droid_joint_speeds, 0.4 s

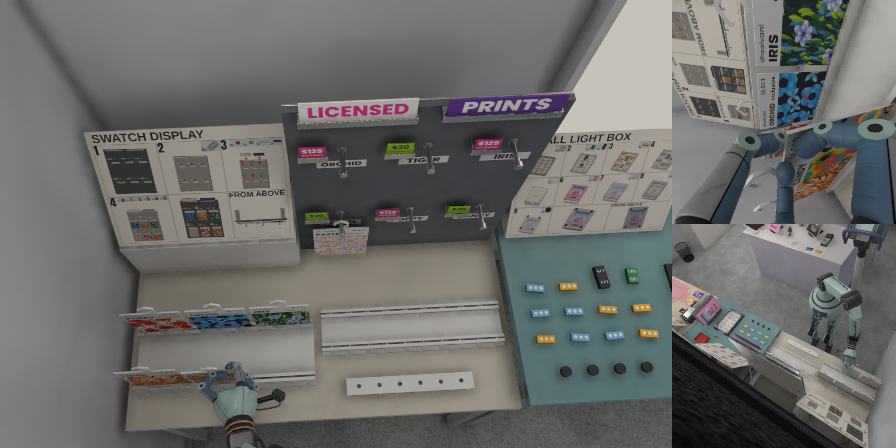R joints -55 56 110 46 -64 -162, 462 418 163, 91 20 -37, -42 42 -81, 19, tips 0 13 131, 17 10 109, -16 11 108. Torso joints 309. Base. Camera 207 200 1425, 41 -2 -91, -5 -100 0

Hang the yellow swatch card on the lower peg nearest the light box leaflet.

[-0.01, -0.27, 0.14, 0.06, 0.09, -0.11, 0.83, 0.000, 0.000, 0.000, 0.000, 0.000, 0.000, 0.000, 0.000, 0.000, 0.000, 0.000, 0.000, 0.000]
